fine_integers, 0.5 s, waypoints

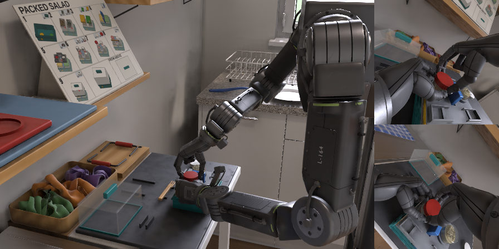R 392 -61 114, -1 0 -100, 99 14 0, 36, tips 13 14 105, 20 63 105, 5 62 105, -9 36 47, -18 35 42. L 392 -54 94, 11 -95 -31, -99 -11 0, 21, tips 14 -15 105, 13 -59 105, 5 -38 53, -9 -36 47, -18 -35 43. Base. Camera 159 960 684, 22 -90 -37, -97 -23 1
39222,-6081,11415,-20582,-23658,24,3632,1307,1355,10450,1956,6313,10520,456,6181,10514,-878,3584,4697,-1839,3503,4247,39243,-5360,9360,15336,-13651,11095,2127,1373,-1460,10472,1269,-5928,10503,524,-3765,5256,-864,-3603,4712,-1819,-3526,4278,0,0,0

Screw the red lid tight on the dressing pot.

39224,-6078,11586,-13335,-28397,72,4700,1337,729,10461,1952,6961,10523,449,6837,10526,-869,3484,4817,-1810,3502,4246,39217,-5446,9317,15338,-13646,11092,651,1491,-3736,9957,1597,-3840,9841,524,-3767,5247,-876,-3628,4705,-1769,-3478,4317,4,-4,0
